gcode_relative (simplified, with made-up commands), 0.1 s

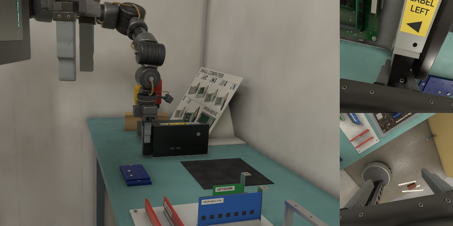R 425 -469 360, 0 0 -100, 0 -100 0, 110. L 507 183 64, 1 0 -100, 26 -97 0, 26. Base. Camera 539 -981 411, 4 98 -21, 100 -3 4

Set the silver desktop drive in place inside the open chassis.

T2 G91 G1 X0.0 Y0.0 Z0.0 A0.0 B0.0 C0.0 S0.0
